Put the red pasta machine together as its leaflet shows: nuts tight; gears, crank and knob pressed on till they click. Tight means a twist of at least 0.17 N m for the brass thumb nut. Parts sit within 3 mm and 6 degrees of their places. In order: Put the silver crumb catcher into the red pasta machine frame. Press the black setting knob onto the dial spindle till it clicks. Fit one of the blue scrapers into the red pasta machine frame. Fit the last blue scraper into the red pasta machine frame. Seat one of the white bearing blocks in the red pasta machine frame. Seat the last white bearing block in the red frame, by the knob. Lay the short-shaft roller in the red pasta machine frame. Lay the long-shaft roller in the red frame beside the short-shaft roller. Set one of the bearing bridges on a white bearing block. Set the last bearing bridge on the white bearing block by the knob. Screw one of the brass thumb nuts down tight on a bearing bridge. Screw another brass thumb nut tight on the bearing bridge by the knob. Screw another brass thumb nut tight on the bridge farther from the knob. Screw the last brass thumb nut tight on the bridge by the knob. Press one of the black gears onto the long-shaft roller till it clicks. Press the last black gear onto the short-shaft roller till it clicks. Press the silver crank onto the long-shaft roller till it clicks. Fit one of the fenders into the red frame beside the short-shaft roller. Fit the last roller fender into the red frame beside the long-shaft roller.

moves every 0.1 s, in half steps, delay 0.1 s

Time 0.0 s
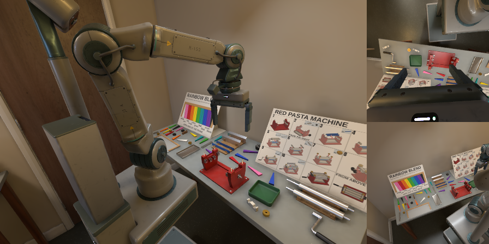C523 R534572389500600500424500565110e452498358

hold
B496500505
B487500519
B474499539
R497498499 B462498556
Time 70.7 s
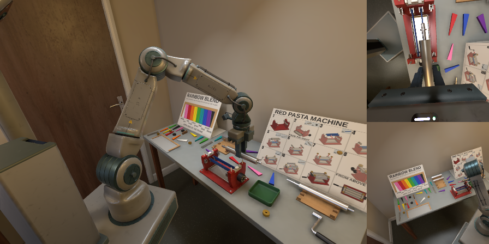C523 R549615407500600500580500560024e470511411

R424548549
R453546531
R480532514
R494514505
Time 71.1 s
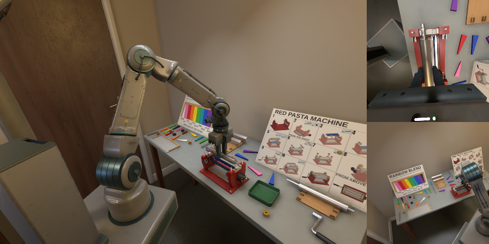C523 R529623419500600500580500560024e461510414

hold
hold
hold
hold
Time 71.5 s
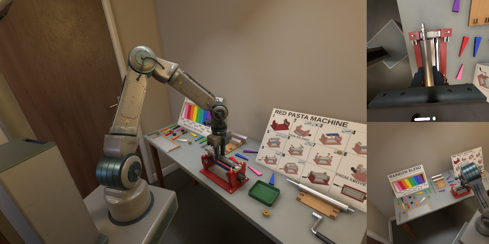C523 R529625420500600500580500560024e461510414

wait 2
R500502500
R500506500
R500512500
R497516499
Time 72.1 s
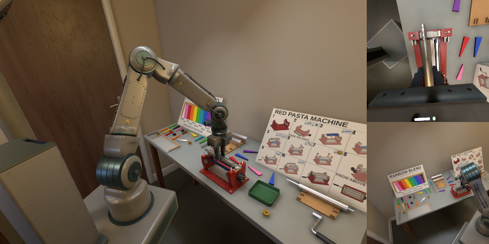C523 R529626420500600500580500560024e462511415

R497520499
R498520501
R501514502
R500510500
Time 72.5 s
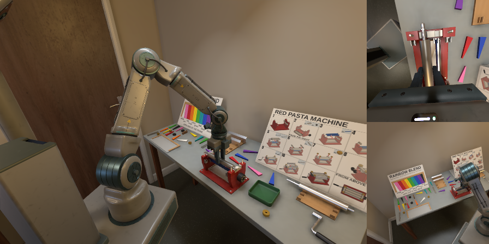C523 R528631420500600500580500560024e464512416

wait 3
R500502500
R500504500
hold
R500506500500500500512
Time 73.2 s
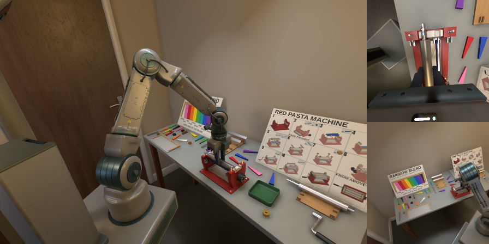C523 R528631420500600500580500560024e464513417

hold
hold
hold
R500492500
R500482500
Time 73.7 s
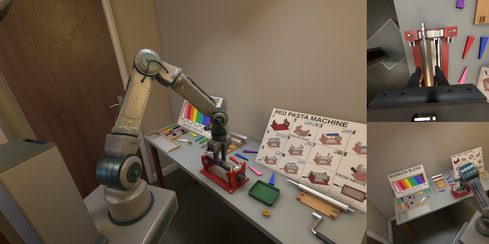C523 R528632420500600500580500560036e465513417

R500474500
R502468499
R513464494
R524460486500500500503e497494493
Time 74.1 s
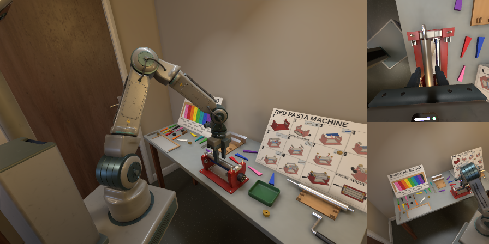C523 R528627420500600500580500560036e463511415

R536464478e508500494
R542470478
R530482484
hold
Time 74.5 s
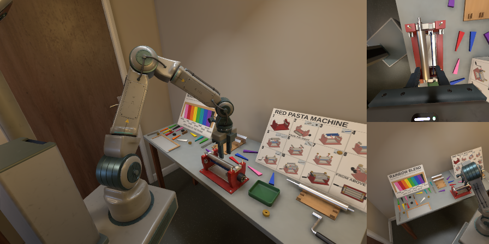C523 R534621417500600500580500560039e464510413

hold
R500500500
hold
R499500498 B501500499
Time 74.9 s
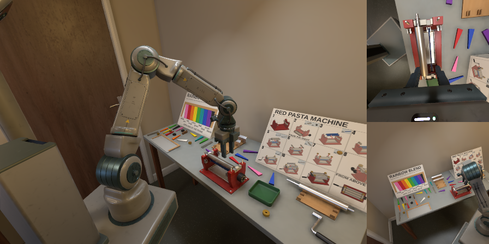C523 R536619416500600500580500560039e464511413

R497500495 B503500499
R497500493 B505500500
R495500489 B507500500
R491500486 B508500500
